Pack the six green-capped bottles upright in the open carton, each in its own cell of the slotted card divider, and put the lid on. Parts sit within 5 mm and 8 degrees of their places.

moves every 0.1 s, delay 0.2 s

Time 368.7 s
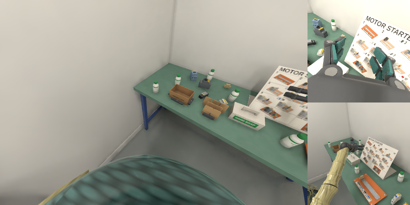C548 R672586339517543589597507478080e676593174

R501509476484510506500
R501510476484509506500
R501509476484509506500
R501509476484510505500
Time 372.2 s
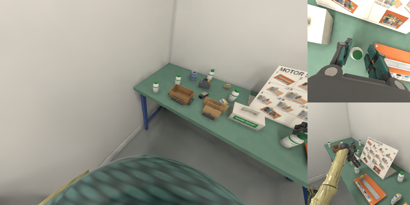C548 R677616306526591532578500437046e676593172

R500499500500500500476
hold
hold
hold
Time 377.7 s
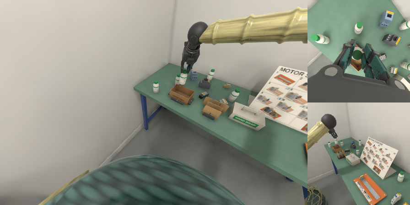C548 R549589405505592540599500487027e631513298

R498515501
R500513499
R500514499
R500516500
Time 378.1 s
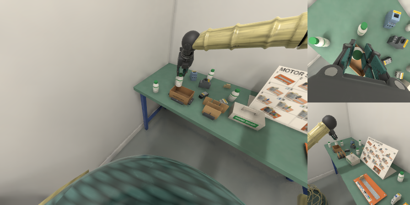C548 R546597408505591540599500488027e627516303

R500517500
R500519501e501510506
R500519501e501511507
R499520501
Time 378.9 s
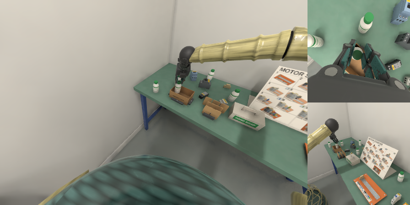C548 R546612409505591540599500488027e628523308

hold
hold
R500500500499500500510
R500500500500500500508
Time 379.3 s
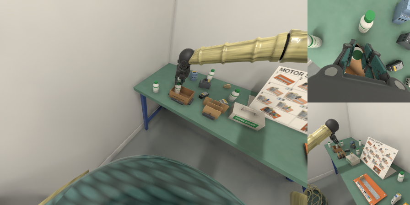C548 R546615409505591541599500488027e628524309

hold
hold
R499495500
R499486500
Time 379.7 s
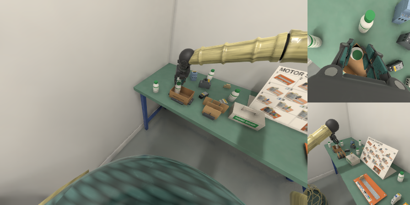C548 R546615409505591541599500488037e628525309

R504476496500498499500
R512469490500494499500
R520472484500489500491
R526481480499485501500
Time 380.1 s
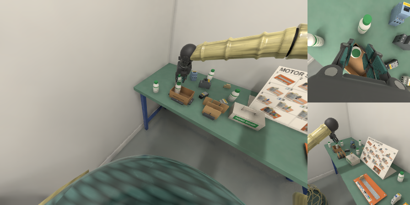C548 R547608408505591541600499490035e628522307

R529490477499483501500
R530495476500482500500
R530498475500482500500
R530500475500482500500
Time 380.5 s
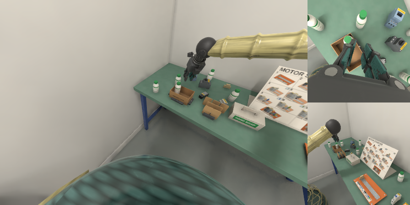C548 R559600398495591540599500513026e642522293

R531500476500482500500e534523465
R531500475499482500500
R531501475499482500500
R530500476500482500500
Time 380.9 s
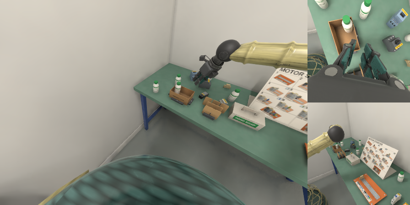C548 R571600389485591539593499537026e658530277

R530500475500482500500
R530500475499482500500
R531501475499482500500
R532502474499483499500
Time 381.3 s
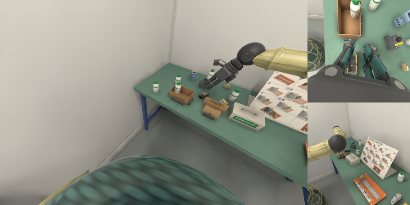C548 R586600376474591532577499563026e669539262

R530505476500487499500
R524509481500493500500
R515511487
R506510495
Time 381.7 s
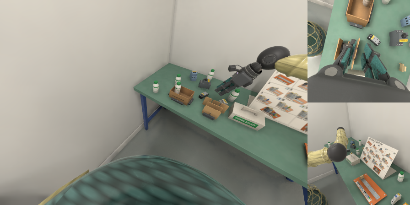C548 R600602366468591526562499579026e676547247

R501507499
hold
R499501500
hold
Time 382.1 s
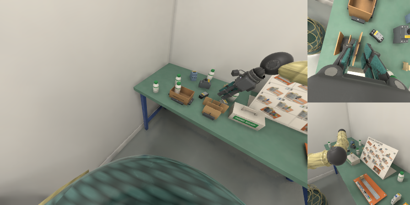C548 R603606363468591525561499579026e678551243

hold
hold
R500507501
R500517501
R501527501e502512502
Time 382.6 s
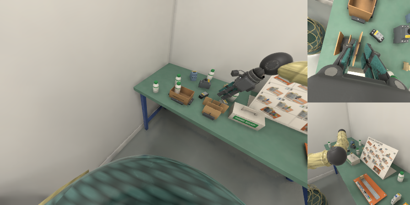C548 R603606363468591525561499579026e678551243

R501532501e503516502
R500531500e502511502
R500525500e501507502
R499517500
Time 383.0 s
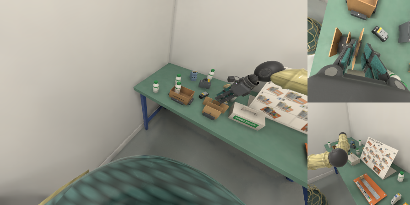C548 R603616364468591525561500579026e679555244

R499510499
R499504500
hold
hold
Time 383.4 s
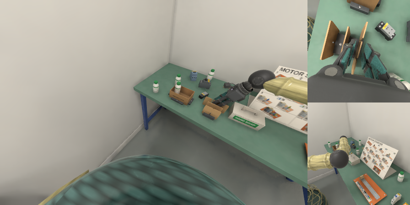C548 R603625364468591525561500579026e679557245

R500500499500500500474
hold
hold
hold
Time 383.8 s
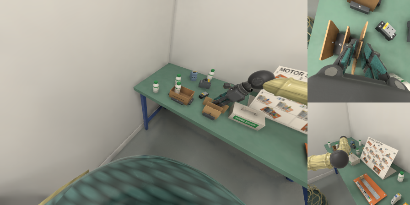C548 R603625364468591525561499579026e679558245

R499498501
R499490500
R499479500
R499466500
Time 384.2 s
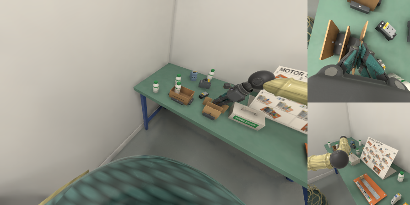C548 R603625364468591525561500579002e679557245

R498456501
R493452505499500500500
R485454509
R473463516
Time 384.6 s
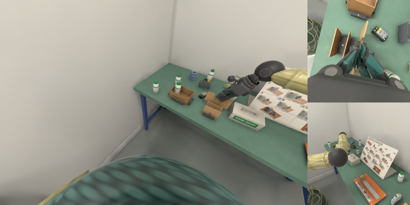C548 R603611364468591526561499579002e678553244

R463474521e486482533
R458486525
R456495526
R455498527
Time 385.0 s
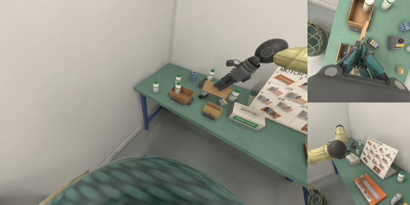C548 R594596369468591525561500579002e673543254

R455500527
R455502526
R456504526
R459510524
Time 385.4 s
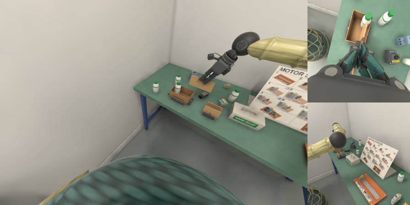C548 R573594382468592524561500579002e664537272

R465518520
R479524512
R492526505
R499521501
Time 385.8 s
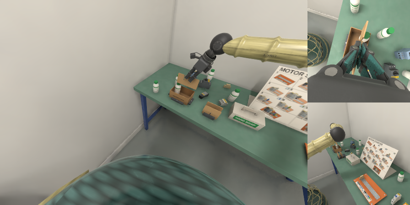C548 R556597391468592524561500579002e653534288

R500513500
hold
R500501499
hold
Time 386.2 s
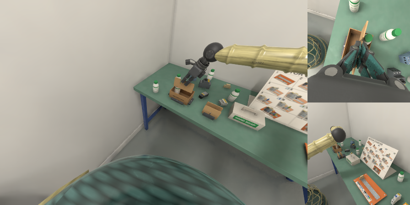C548 R552606393468591525561500579002e652537292

hold
hold
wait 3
R501503500501500500500e503504499
R502508499501501499500e503505499
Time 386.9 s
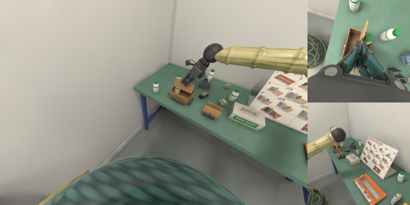C548 R553607393468591525561500579002e652538291

R501512499501501499500
R499514499
R500518500
R502523502
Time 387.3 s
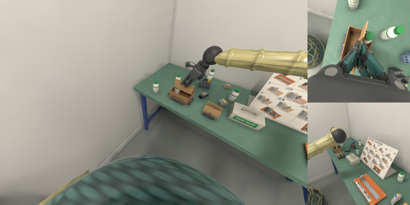C548 R553610393469591526562499579002e653539291

R501522502
R500519501
R500515500497500502500
R500512500495500504500
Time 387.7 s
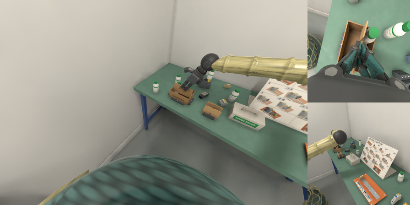C548 R553619394469591526562499579002e653543293

R500509500496500503500
R499505500
R499501500
hold
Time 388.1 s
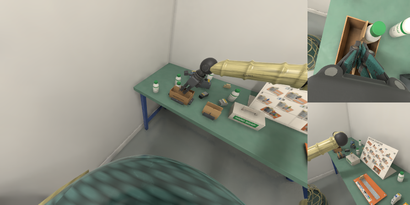C548 R554625394466591522562504579002e653547294

hold
R500501500500500500500
R500500500500500500514
hold
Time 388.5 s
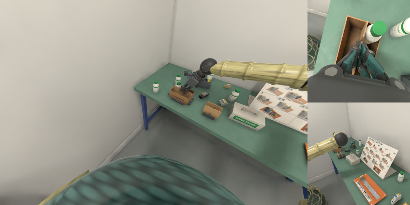C548 R554626394465591522562505579002e653548295

hold
R499500500
R499498500
R499490500
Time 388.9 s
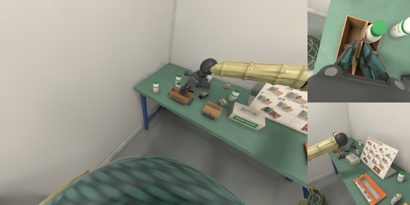C548 R554626394465591522562505579020e653548295

R500479499
R502466498
R505459495500500499506
R516464486501500499500
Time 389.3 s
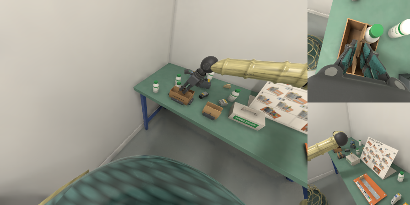C548 R554621393465591522562505579020e653546294

R527473476
R536484469
R539493466500500499500
R539498465
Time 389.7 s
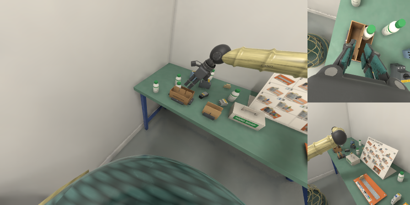C548 R561606387466591523562503579026e659540284

R540500464501499499500
R541501464
R540502464500500499500
R539504464500500499500e519518450
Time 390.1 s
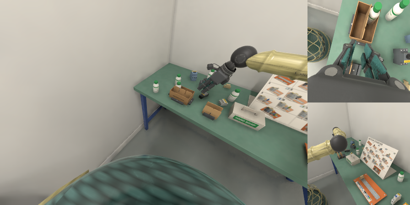C548 R576604374467591524562502579026e670543263

R538506466e517521451
R530512474500500499500
R518518484
R508517493
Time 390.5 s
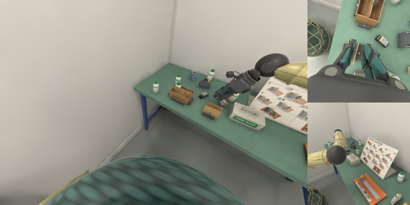C548 R596605357467591525561500579026e679550241

R502512498
R499506500
R499502500
hold
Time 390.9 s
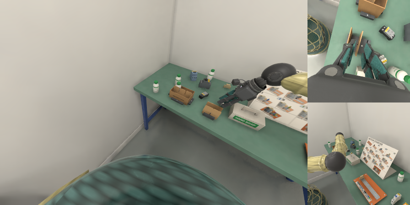C548 R601611353468591525562500579026e680554234

hold
hold
R500507501
R500514501
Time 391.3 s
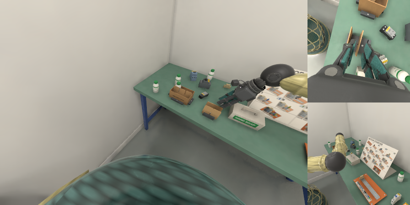C548 R601612353468591525562500579026e680554235

R500517500
R500516500
R500513500
R499509500
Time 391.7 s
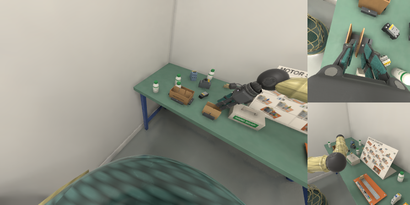C548 R601618353468591525561500579026e681556235

hold
hold
R500499500500500500474
hold
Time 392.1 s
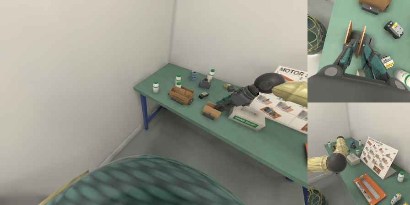C548 R601622353468591525561500579026e681557236

hold
hold
R499498500
R499490500
